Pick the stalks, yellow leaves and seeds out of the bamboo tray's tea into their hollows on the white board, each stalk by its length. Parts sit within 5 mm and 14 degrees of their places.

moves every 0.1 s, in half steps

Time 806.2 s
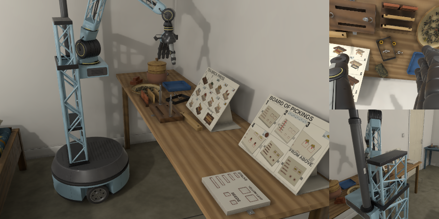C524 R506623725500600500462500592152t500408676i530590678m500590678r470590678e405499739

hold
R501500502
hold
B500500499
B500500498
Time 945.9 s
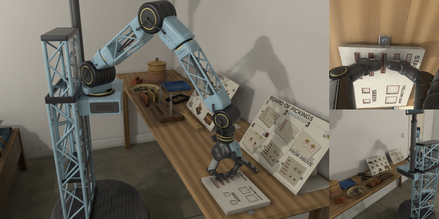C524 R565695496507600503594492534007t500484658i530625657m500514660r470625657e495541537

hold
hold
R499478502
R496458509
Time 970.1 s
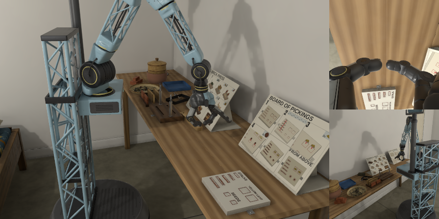C524 R547667568508600502596491526007t500484658i530625657m500514660r470625657e475505580

R454468625
R454470625
R456470624
R456470624
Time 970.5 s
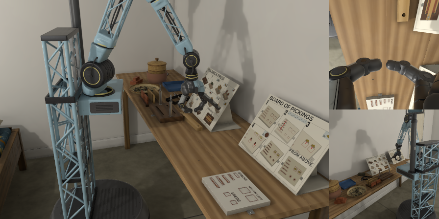C524 R538661593508600502596491526007t500484658i530625657m500514660r470625657e464499594

R453470623
R453470623502498499500
R456472624
R454474625
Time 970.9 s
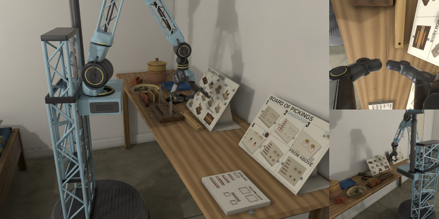C524 R528655619509600502596491526007t500484658i530625657m500514660r470625657e453494604

R456476626
R454480627
R454484625
R454488627
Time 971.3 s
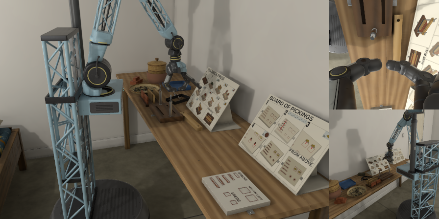C524 R519651645509600502596491526007t500484658i530625657m500514660r470625657e447493611

R454490627
R452494627500498500500
R452498627
R452502627
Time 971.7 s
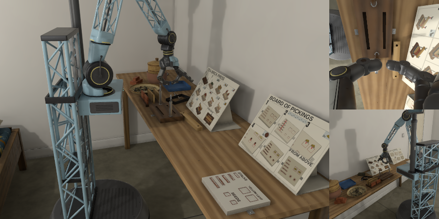C524 R509649671509600502596491527007t500484658i530625657m500514660r470625657e447494619

R454504627
R454508627
R454512627
R454518625e532524564
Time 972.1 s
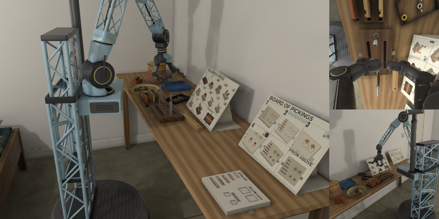C524 R500651698509600502596491527007t500484658i530625657m500514660r470625657e452497631

R454524625
R454530625504498499500
R453536623
R455540621
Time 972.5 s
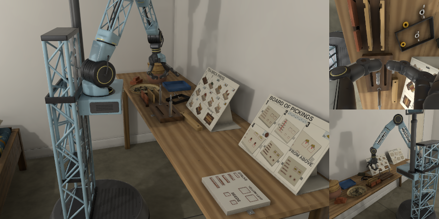C524 R491657724509600502596490528007t500484658i530625657m500514660r470625657e457504647

R456544618
R456548618
R457550616
R460552611
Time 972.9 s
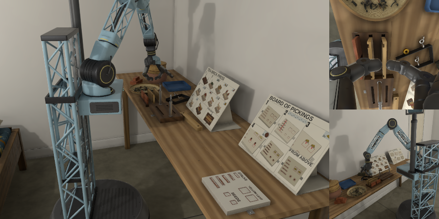C524 R482666749509600502596491528007t500484658i530625657m500514660r470625657e459515667

R462554604
R467554590
R473554576e499558565
R479550560e500550554
